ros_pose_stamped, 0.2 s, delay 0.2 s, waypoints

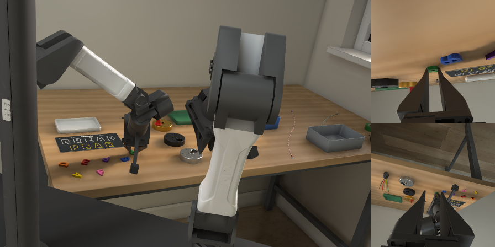R 326 -232 178, 42 34 -84, -72 69 -8, 26. L 524 13 13, 65 30 -70, -41 91 1, 17. Camera -518 -340 601, 90 18 -40, 25 -96 13
right_pose: {position: {x: 0.3261, y: -0.2315, z: 0.1782}, orientation: {x: -0.387, y: 0.879, z: 0.074, w: 0.269}}
right_gripper: {position: 0.0264}
left_pose: {position: {x: 0.5237, y: 0.0134, z: 0.0131}, orientation: {x: -0.191, y: 0.901, z: 0.086, w: 0.379}}
left_gripper: {position: 0.0165}

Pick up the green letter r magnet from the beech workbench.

right_pose: {position: {x: 0.3333, y: -0.2195, z: 0.1782}, orientation: {x: -0.386, y: 0.879, z: 0.074, w: 0.269}}
left_pose: {position: {x: 0.5176, y: 0.0168, z: 0.0381}, orientation: {x: -0.152, y: 0.918, z: 0.080, w: 0.357}}
left_gripper: {position: 0.0153}
